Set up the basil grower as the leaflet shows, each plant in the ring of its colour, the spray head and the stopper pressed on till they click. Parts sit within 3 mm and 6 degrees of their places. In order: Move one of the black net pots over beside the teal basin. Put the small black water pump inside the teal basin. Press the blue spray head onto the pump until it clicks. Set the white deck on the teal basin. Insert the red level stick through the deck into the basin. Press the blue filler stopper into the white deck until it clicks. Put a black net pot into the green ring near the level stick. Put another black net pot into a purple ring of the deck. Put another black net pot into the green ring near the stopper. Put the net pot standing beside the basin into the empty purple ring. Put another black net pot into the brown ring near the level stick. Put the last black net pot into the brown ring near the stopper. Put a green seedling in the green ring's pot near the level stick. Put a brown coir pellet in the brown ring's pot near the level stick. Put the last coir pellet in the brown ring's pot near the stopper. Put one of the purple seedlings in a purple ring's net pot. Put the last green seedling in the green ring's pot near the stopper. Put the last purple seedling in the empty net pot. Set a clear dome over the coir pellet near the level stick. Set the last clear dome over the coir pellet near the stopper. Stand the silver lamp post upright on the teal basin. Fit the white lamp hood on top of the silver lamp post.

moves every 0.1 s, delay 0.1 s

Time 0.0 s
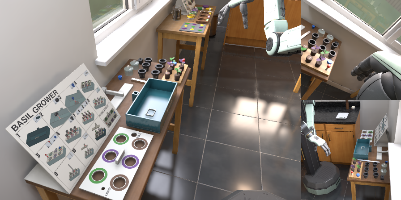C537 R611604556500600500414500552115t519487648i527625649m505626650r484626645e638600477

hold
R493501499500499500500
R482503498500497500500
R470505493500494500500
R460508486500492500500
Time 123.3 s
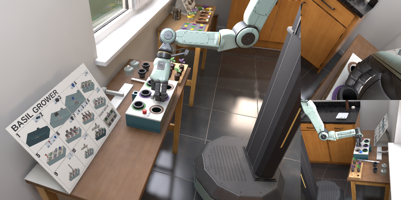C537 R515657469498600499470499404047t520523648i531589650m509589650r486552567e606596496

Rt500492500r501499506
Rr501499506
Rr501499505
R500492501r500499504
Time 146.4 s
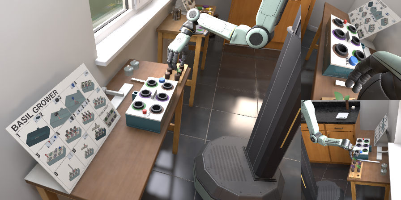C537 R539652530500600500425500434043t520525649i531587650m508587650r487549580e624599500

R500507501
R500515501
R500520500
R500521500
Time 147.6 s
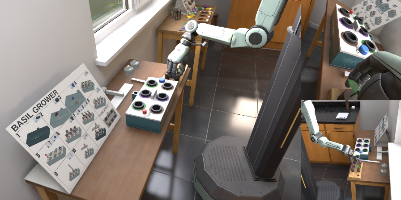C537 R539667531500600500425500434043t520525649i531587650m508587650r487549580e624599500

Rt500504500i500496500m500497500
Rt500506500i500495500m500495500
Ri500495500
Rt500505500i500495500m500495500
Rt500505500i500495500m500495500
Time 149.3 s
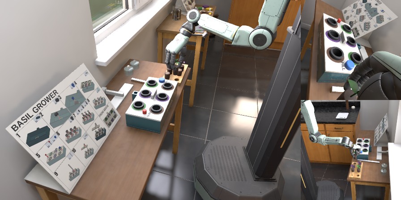C537 R534649524500600501418500442024t520534649i531577650m508578649r487549572e627599497

R473480460499511500500
R472484458500511500500r500501497
R471486457500512501500
R471488457499512501500
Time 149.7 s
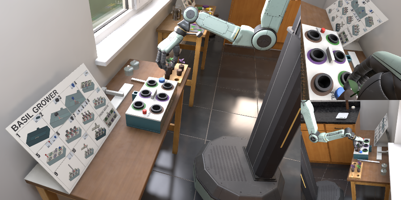C537 R524641508501600501410501456024t520534649i531577650m508578649r487550570e627599496

R471490456499511501500r500501499
R471492456499511501500
R471493456499511501500
R470495456500511501500
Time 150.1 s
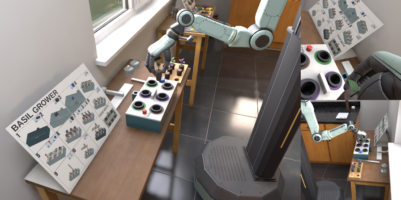C537 R509636486501600500403501475024t520534649i531577650m508578649r487551568e622599496

R470496455500511501500
R471498455500511501500
R471501456500511501500
R474506460499511501500
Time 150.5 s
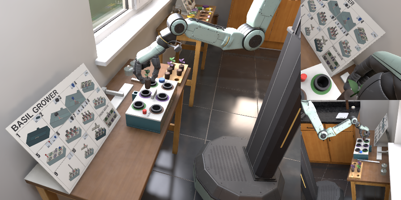C537 R496635466501600501400501493024t520534649i531577650m508578649r487551568e609597491

R478513467499510501500
R485517478500507501500
R493517490500504501500
R498512498
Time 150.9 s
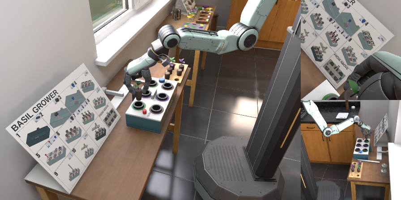C537 R488640453501600500400501505024t520534649i531577650m508578649r487551568e599594484

R500505501
hold
hold
hold
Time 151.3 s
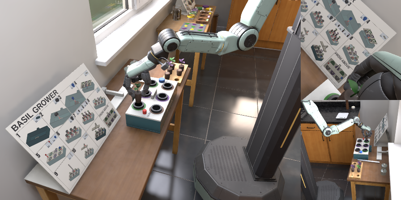C537 R487643453500600500400500506024t520534649i531577650m508578649r487551568e599594484

R500509500499500500500
R500518500498500500500
R501522500
R500521500
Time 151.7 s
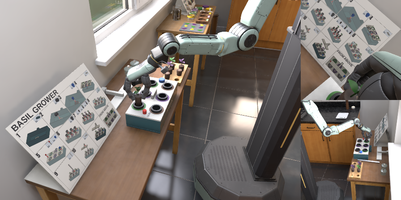C537 R487647453500600499400500506024t520534649i531577650m508578649r487551568e599594484

R500516500
R500509500
R501504500
hold
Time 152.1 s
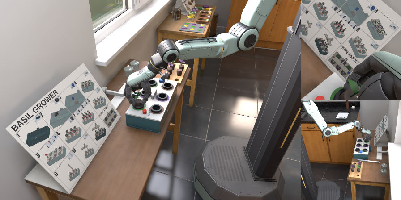C537 R487654453500600498400500506024t520534649i531577650m508578649r487551568e599594484

hold
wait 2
Rt500505499i500497499m500498499
Rt500501500i500500501m500499500
Rt500499500i500501500m500501500
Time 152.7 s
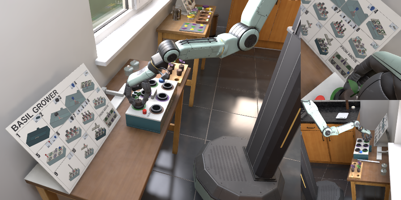C537 R487654453499600498400499506024t520534649i531577650m508578649r487551568e599594485

hold
Rt500499500i500502500m500502500
Ri500502500
Rt500496500i500507500m500506500r500500501
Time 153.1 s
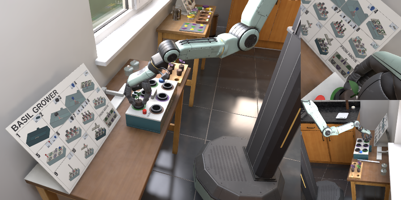C537 R487654453499600498400500506027t520532649i531578650m508579649r487551568e599594485

Rt500493500i500512500m500509500r500498505
Ri500512500m500509500r500499506
Ri500505500m500508501r500499506
Ri500499500m500502501r500499506
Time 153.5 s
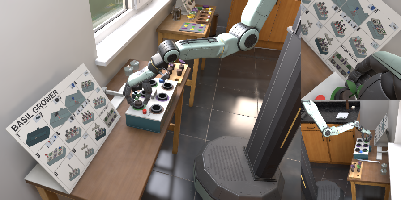C537 R487655453500600498400500506042t519526649i531588650m508587649r487550572e599594485

Rm500498500r500499505
R500494500r500499504
R500485500i500499500
R500473501m500499500
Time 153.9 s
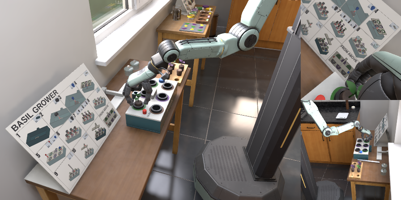C537 R487654453500600498400500506044t519525649i530588650m508589650r487549578e599594485

R500462500
R500459500
R500461500
R499469500
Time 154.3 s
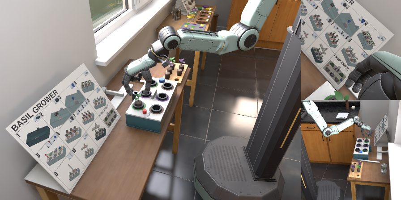C537 R487641453499600498400499506043t519525649i530587650m508587650r487549579e599594484

R499478500
R499488500
R500495500
hold
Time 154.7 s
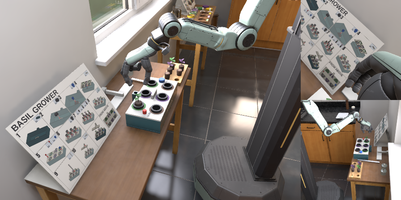C537 R487629453499600498400499506043t519525649i530587650m508587650r487549579e597593484

hold
hold
B497500501
B488500501
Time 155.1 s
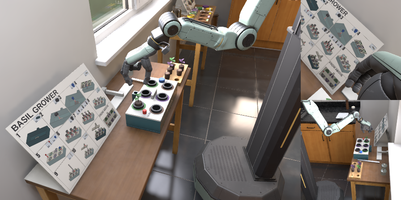C537 R487628453500600498400500506043t519525649i530587650m508587650r487549579e597593484

B475500501
B464500501
B455500502
R503498500 B449500502
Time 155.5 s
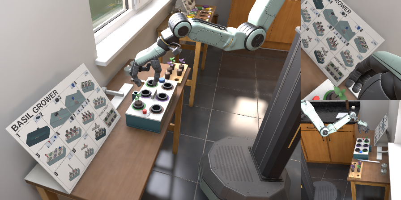C537 R500628452500600498400500506043t519525649i530587650m508587650r487549579e607593483

B448500502
B450500502
B456500502
B464500502
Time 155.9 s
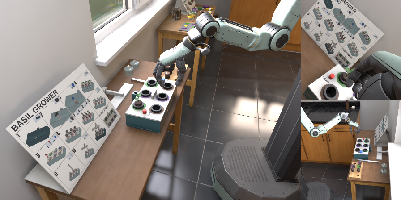C537 R523628449500600498400500505043t519525649i530587650m508587650r487549579e629593481

B475500502
B488500501
B497500495
B501500483
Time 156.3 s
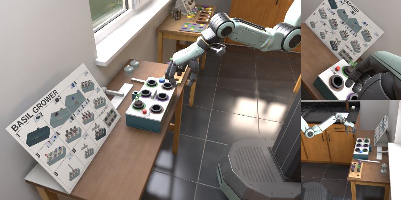C537 R533627448499600498400499505043t519525649i530587650m508587650r487549579e641593481

B501500469
R501499502 B500500457
B500500450
R501499502 B500500447
